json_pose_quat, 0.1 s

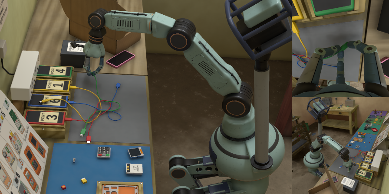R 608 -157 51, 10 12 -99, -60 -78 -16, 15, tips 0 -8 146, 25 15 146, -7 5 146. Base. Camera 556 1529 1227, -9 -79 -61, -99 5 9
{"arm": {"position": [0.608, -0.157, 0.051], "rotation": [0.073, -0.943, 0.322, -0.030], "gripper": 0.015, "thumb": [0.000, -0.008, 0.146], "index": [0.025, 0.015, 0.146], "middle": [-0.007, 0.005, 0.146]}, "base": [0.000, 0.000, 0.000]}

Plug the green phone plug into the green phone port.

{"arm": {"position": [0.608, -0.157, 0.054], "rotation": [0.067, -0.974, 0.202, -0.079], "gripper": 0.000, "thumb": [0.000, -0.001, 0.143], "index": [0.017, 0.010, 0.143], "middle": [0.003, -0.002, 0.140]}}
